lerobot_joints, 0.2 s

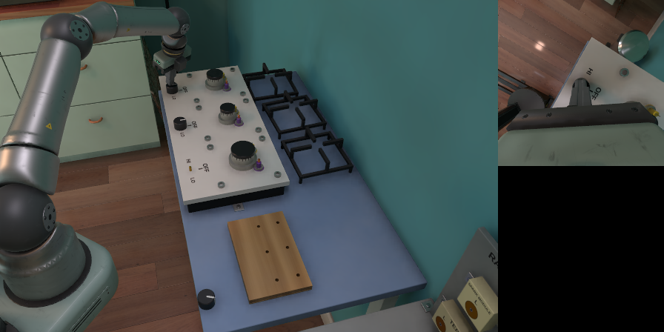R joints -29 62 -37 60 54 67 89, 717 201 99, 6 29 -96, 98 -20 0, 0. Torso joints 558. Base. Camera -192 -582 854, 63 35 -69, 48 -88 0
{"j1.pos": -28.9, "j2.pos": 62.2, "j3.pos": -37.4, "j4.pos": 59.9, "j5.pos": 53.7, "j6.pos": 67.1, "j7.pos": 89.0, "grip.pos": 0, "t1.pos": 558.1, "forward.pos": 0.0, "left.pos": 0.0, "turn_left.pos": 0.0}

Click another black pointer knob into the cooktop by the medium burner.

{"j1.pos": -28.7, "j2.pos": 62.8, "j3.pos": -37.1, "j4.pos": 59.8, "j5.pos": 53.9, "j6.pos": 66.7, "j7.pos": 88.9, "grip.pos": 0, "t1.pos": 557.7, "forward.pos": 0.0, "left.pos": 0.0, "turn_left.pos": 0.0}
